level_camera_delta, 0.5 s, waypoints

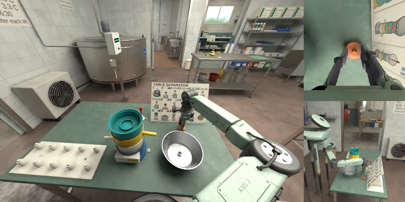R 213 558 481, 0 100 0, 23 0 97, 36. Base. Camera 588, 0 58 81, 100 0 0

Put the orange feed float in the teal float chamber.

R500501500500500500472 B500500500
